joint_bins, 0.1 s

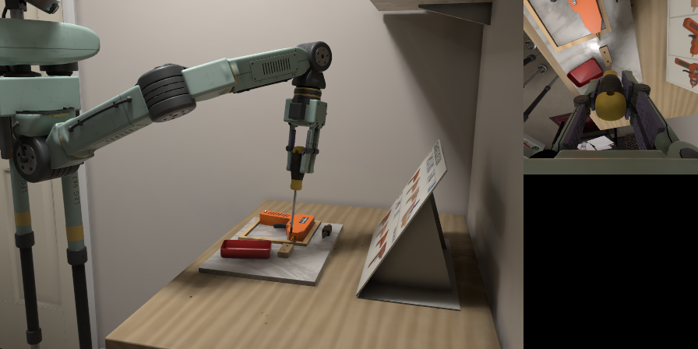R joints -4 114 -90 66 -71 110 -18, 690 337 223, 0 -20 -98, 100 -1 0, 30. Torso joints 607. Camera 1294 -687 449, -56 80 -21, 82 57 0

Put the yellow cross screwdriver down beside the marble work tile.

132 128 125 127 121 130 105 0 128
